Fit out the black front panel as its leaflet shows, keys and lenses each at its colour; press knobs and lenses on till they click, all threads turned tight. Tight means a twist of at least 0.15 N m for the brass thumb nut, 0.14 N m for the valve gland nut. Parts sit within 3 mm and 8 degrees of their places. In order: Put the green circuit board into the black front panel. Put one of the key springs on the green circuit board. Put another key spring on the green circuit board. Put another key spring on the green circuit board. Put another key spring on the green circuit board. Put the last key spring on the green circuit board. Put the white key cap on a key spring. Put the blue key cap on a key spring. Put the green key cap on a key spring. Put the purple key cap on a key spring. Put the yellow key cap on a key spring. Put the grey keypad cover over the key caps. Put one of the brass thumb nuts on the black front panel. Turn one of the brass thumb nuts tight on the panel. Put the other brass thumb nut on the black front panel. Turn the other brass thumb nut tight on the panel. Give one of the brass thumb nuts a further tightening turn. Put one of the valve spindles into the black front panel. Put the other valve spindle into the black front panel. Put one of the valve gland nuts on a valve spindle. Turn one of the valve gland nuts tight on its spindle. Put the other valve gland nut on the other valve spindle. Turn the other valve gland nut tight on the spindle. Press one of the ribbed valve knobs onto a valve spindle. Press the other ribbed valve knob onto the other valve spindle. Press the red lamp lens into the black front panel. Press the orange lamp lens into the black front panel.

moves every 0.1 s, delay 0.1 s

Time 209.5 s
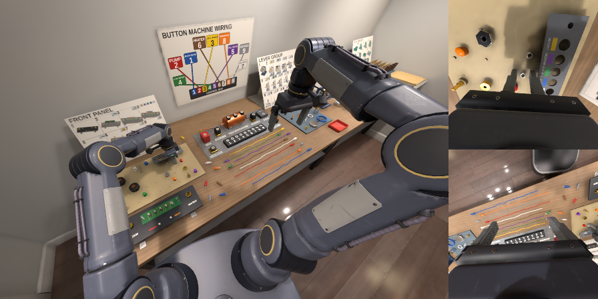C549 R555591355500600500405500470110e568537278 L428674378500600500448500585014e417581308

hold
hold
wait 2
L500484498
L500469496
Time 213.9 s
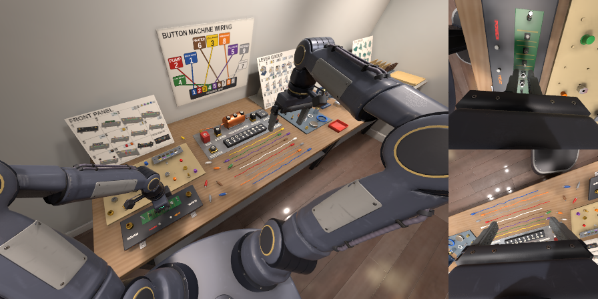C549 R555591356500600500405500470110e568537278 L436666311500600500448500585019e412545269

L499473503500498500507
L494473518500490500500
L489481535500481500500
L487491546500476500500
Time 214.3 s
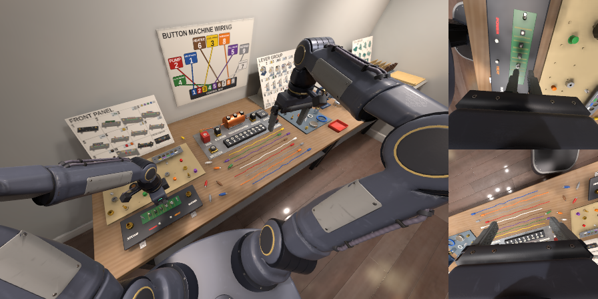C549 R555591356500600500405500470110e568537279 L434656319500600500436500577019e412544266

L486497549500474500500
L486499549500474500500
L486499549501474500500
L486499550501473501500
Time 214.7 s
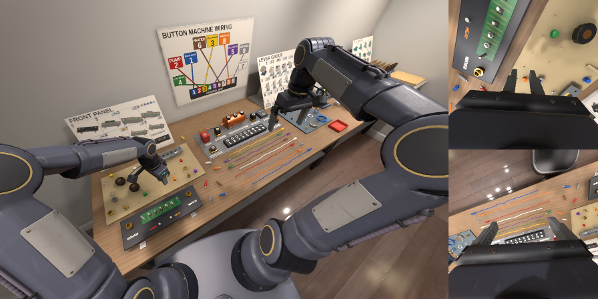C549 R555591355500600500405500470110e568537278 L428655341500600500411501546026e414550279

L486499550501473501500
L485500550501473500500
L485501548501474500500
L487509545501476500500
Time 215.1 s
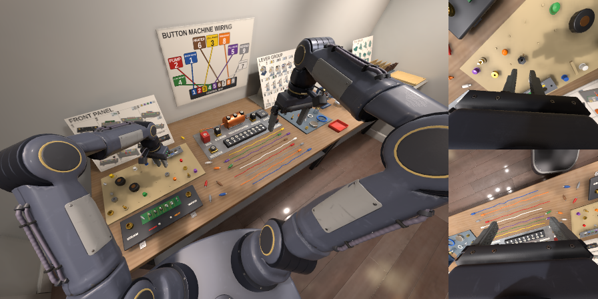C549 R555591355500600500405500470110e568537278 L421656363500600500400500507026e417560294

L490517537501481500500
L493522523501487500500
L496521509
L499513501501499500500
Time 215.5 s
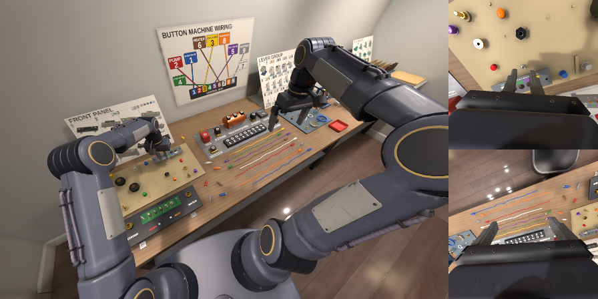C549 R555591355500600500405500470110e568537278 L419664374500600500401500487026e419571303

hold
hold
hold
L499508500
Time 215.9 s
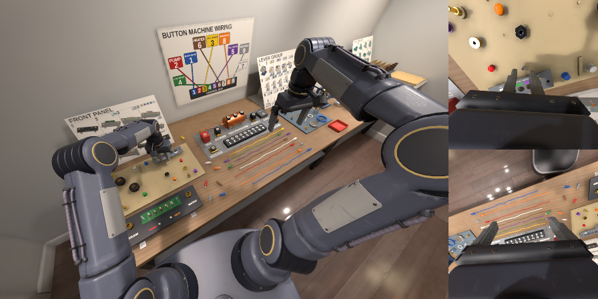C549 R555591355500600500405500470110e568537278 L419665374500600500401500487026e419572303

L499517500
L500521499
L500517499
L500510499
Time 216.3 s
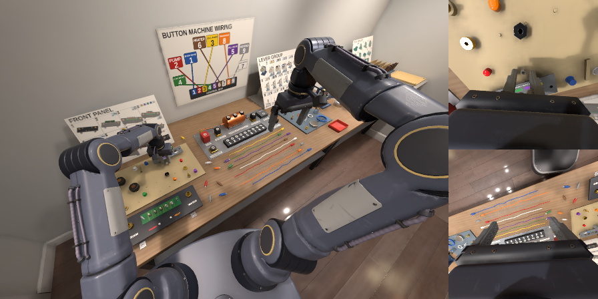C549 R555591355500600500405500470110e568537278 L418673374500600500401500487026e419576305

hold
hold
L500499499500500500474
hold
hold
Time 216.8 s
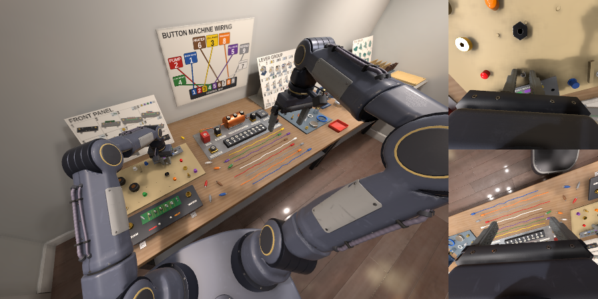C549 R555591355500600500405500470110e568537278 L418674374500600500401500487024e419576306

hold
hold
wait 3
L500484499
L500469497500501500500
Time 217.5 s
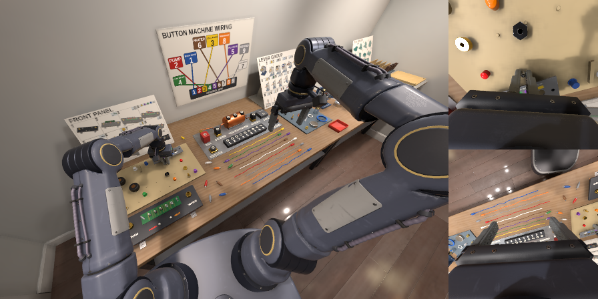C549 R555591355500600500405500470110e568537278 L419674374500600500401500487011e419575305

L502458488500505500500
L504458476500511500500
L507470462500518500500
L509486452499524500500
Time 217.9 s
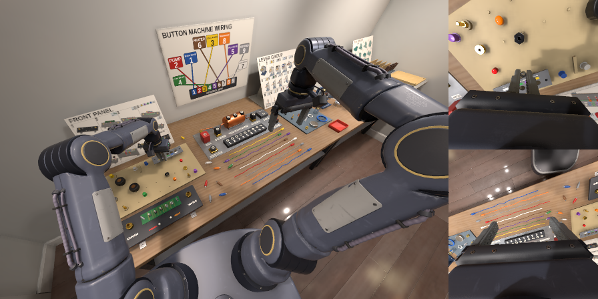C549 R555591355500600500405500470110e568537278 L420657367500600501400500498012e418561294

L510495447499526500500
L510498445499527500500
L510499445500527500500
L510500446500527500500
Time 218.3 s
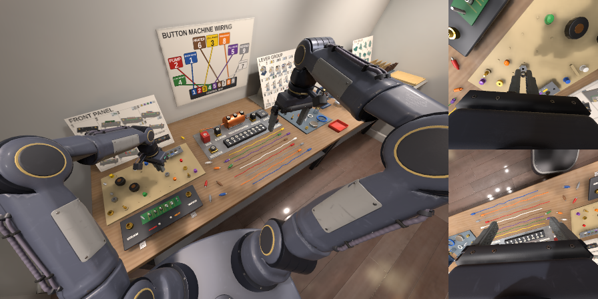C549 R555591355500600500405500470110e568537278 L424655345500600500407500537011e414550279

L510500445499527500500
L510499447499526500500
L510500445499527500500
L509501448500525500500
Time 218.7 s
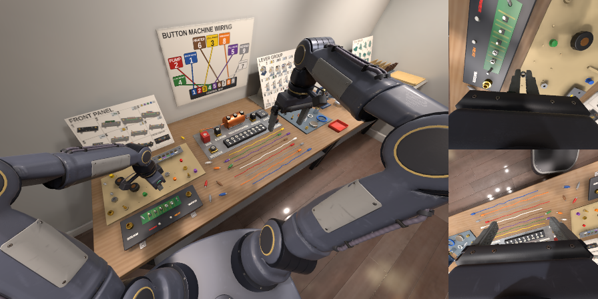C549 R555591355500600500405500470110e568537278 L428655322500600500429499571011e412543264

L507507464500518500500
L504513480499510500500
L501513491
L500508496
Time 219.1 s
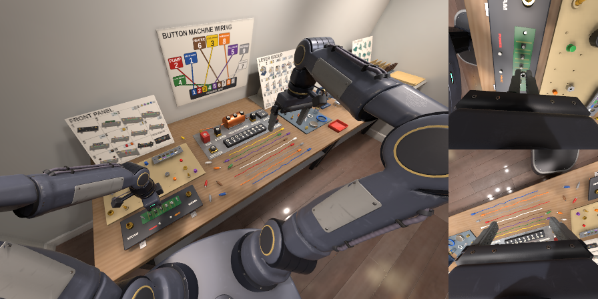C549 R555591356500600500405500470110e568537279 L431659309500600500448500585011e411542260

hold
hold
hold
L500500500
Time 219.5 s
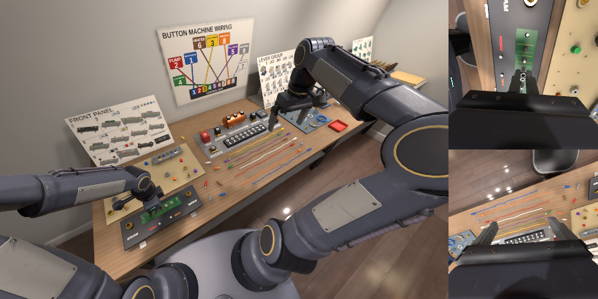C549 R555591356500600500405500470110e568537278 L431660308500600500448500585011e411542261

hold
L500502500
L500504500
L500505499
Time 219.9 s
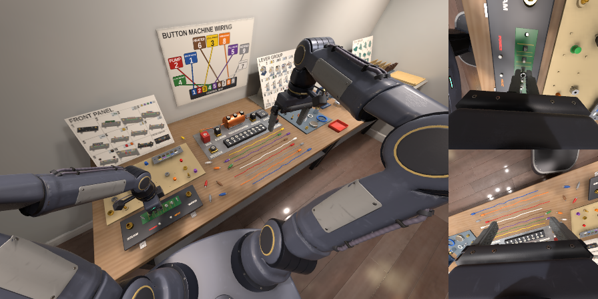C549 R555591356500600500405500470110e568537278 L431661308500600500447500585011e411543262

L500506499
L500504499
hold
hold
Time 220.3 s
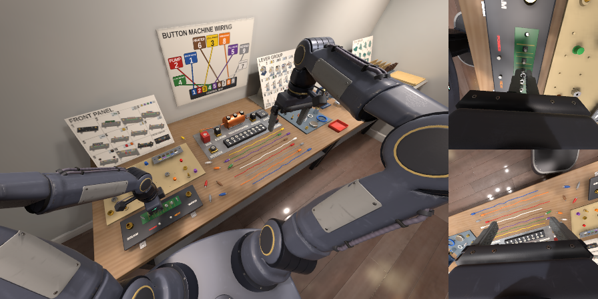C549 R555591356500600500405500470110e568537278 L431663308500600500448500585011e411543264

L500505499
L500510499500500500510
L500508499500500500508
hold
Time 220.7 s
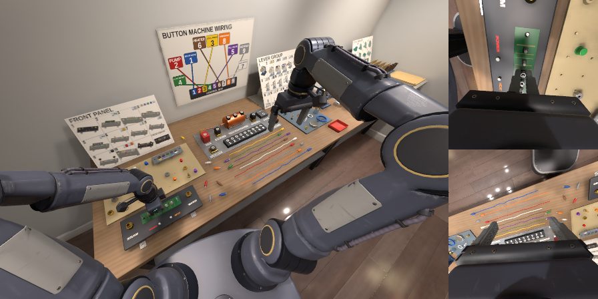C549 R555591356500600500405500470110e568537278 L431666308500600500448500585011e411544266

hold
hold
hold
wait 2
L499484499
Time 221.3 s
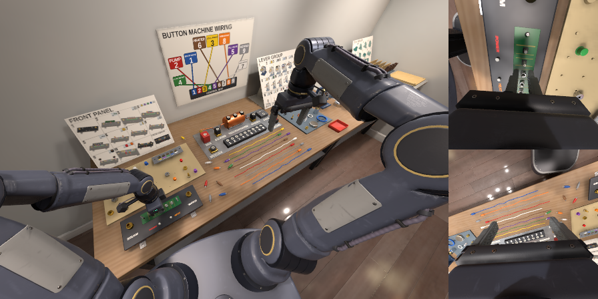C549 R555591356500600500405500470110e568537278 L431666308500600500447500585019e411544266

L495471500501498500507
L478472505501491500500
L460483512500483499500
L450492515499478499500
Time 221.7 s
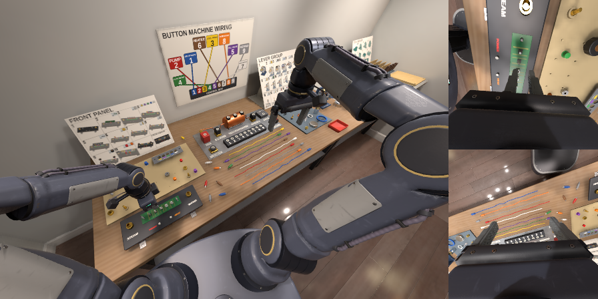C549 R555591356500600500405500470110e568537279 L421656311500600501436500577026e409542257

L448498515500477500500
L446500515500476501500
L446500515500476501500
L446500515500476500500
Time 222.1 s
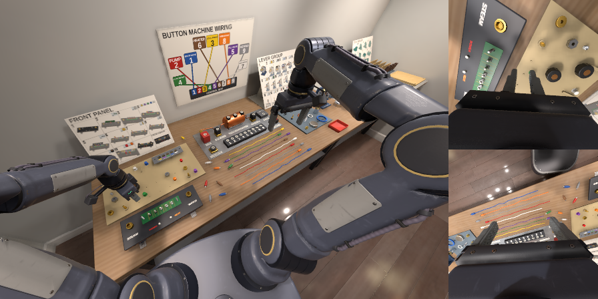C549 R555591356500600500405500470110e568537278 L399656318500600500414500550026e405545260

L446499515500476500500
L447499515501477501500
L447501515501477501500
L452508514500479500500
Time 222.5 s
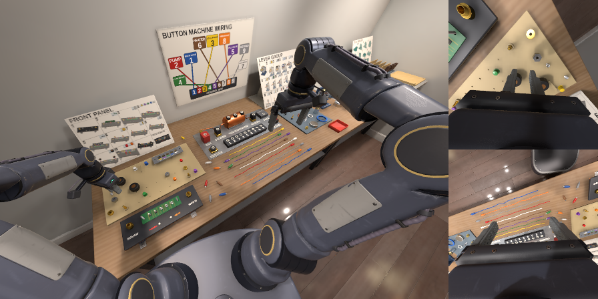C549 R555591356500600500405500470110e568537278 L376656325500600500401500517026e399551266

L457516512500481500500e481524519
L473522508500487501500
L489522503501494501500
L498514500
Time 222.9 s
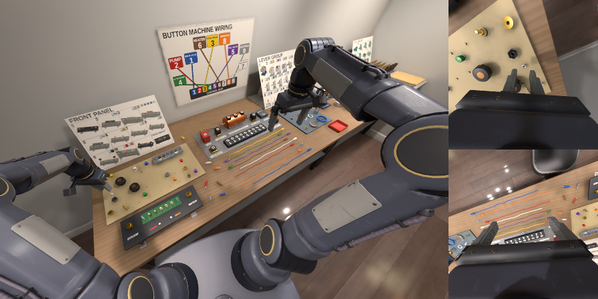C549 R555591355500600500405500470110e568537278 L363664329500600500400500497026e393560273

hold
hold
hold
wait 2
L501509499
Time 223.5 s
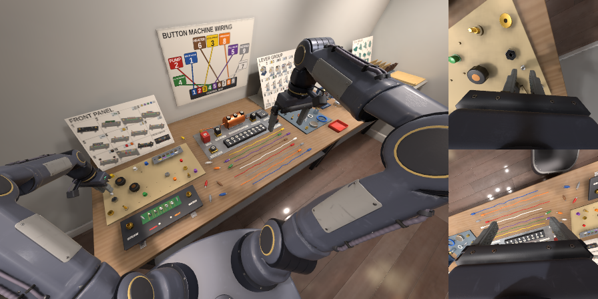C549 R555591355500600500405500470110e568537278 L363666329500600501400500497026e393560273

L501518499499500500500
L500520499
L500517499
L500510499
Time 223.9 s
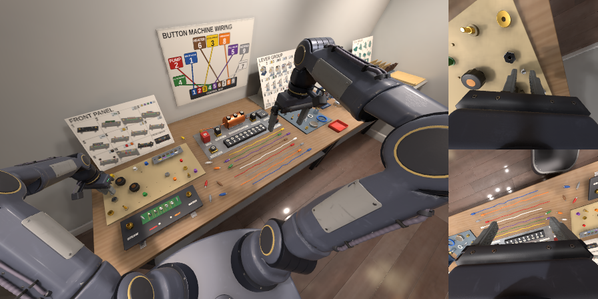C549 R555591355500600500405500470110e568537278 L363673329500600500400500497026e391564276

hold
hold
L501499499501500500474
L501499499
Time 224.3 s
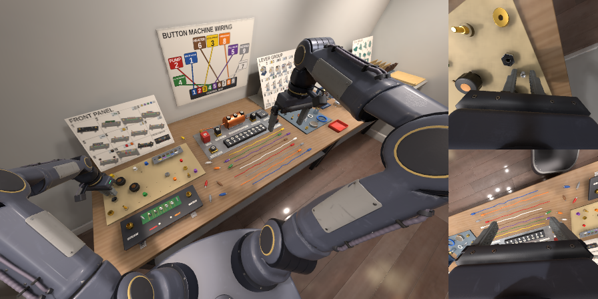C549 R555591355500600500405500470110e568537278 L363674329500600500400500497026e391564276

hold
hold
hold
hold
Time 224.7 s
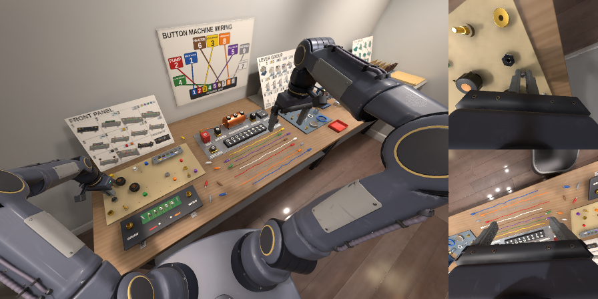C549 R555591355500600500405500470110e568537278 L363674329500600500400500497011e391564276

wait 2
L500485499500501500500
L502469498500502500500
L512459495500505500500
L524460491500510500500
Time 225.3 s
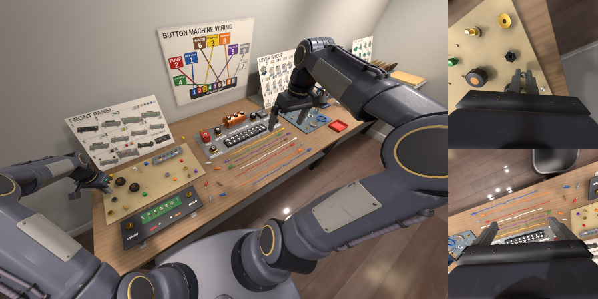C549 R555591355500600500405500470110e568537278 L365664328500600500400500501011e394558272

L536470486500517500500
L545484482499522500500
L549494481499523500500
L550498481500524500500
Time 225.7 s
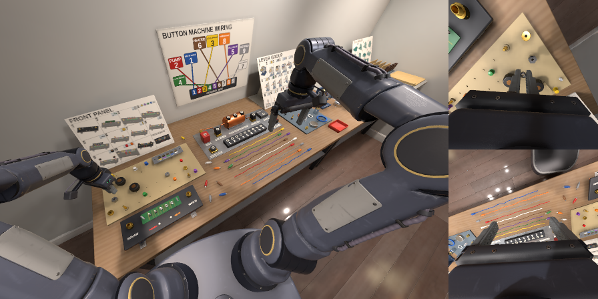C549 R555591355500600500405500470110e568537278 L383655321499600500405499530011e401548262

L551499480500524499500
L552499480500524499500
L551500480500524500500
L550500480500524500500
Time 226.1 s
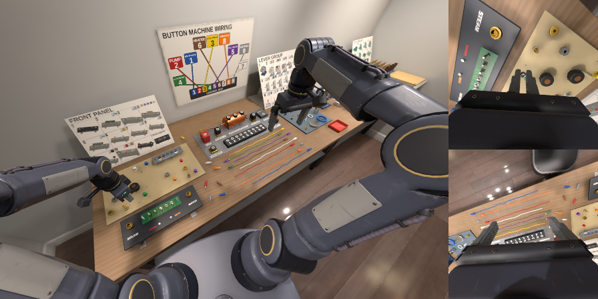C549 R555591356500600500405500470110e568537278 L405655313499600501421499562011e406543255

L550500480499524500500
L545501482499522499500
L533507487500516499500
L520513492500509499500
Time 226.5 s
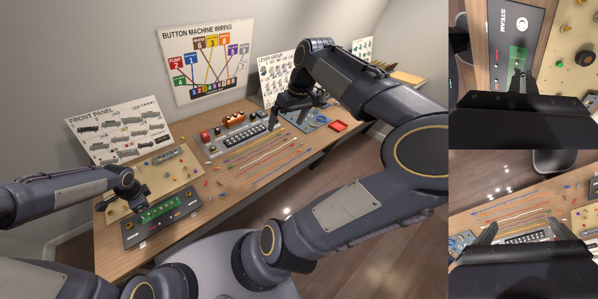C549 R555591356500600500405500470110e568537279 L423657306500600500445500583011e409541254

L509513496500504500500
L502507499
L500503499
hold
